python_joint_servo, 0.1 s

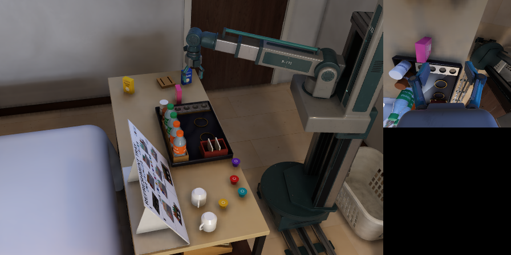R joints 10 96 79 80 0 -96 -125, 655 -103 132, 0 1 -100, -91 -42 0, 76. Torso joints 602. Base. Camera 703 1532 1225, -3 -75 -66, -100 0 4
arm.servo_j([0.172, 1.680, 0.079, 0.080, 0.007, -1.683, -2.176])
arm.gripper.move(0.076)
torso.move(0.602)
base.move(0.000, 0.000, 0.000)

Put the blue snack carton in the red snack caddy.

arm.servo_j([0.278, 1.679, 0.093, 0.094, -0.001, -1.679, -2.318])
